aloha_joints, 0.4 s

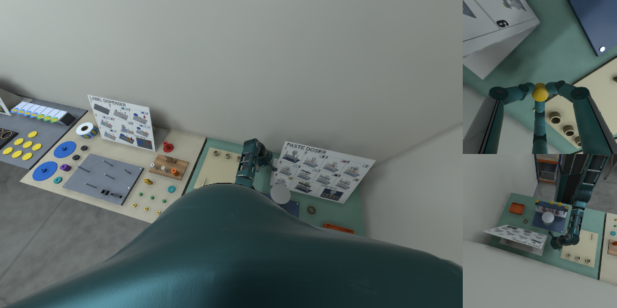R joints 22 20 66 -39 -74 -103, 458 -221 67, 0 0 -100, 3 100 0, 21, tips 0 -19 152, 17 10 152, -16 9 152. Torso joints 833. Base. Camera 96 -8 902, 49 -6 -87, -12 -99 0
[0.377, 0.349, 1.154, -0.678, -1.296, -1.793, 0.14, 0.000, -0.019, 0.152, 0.017, 0.010, 0.152, -0.016, 0.009, 0.152, 0.833, 0.000, 0.000, 0.000]

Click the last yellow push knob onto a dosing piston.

[0.432, 0.167, 1.703, -0.635, -1.560, -2.061, 0.04, 0.000, 0.007, 0.137, -0.013, -0.008, 0.130, 0.014, -0.009, 0.130, 0.833, 0.000, 0.000, 0.001]
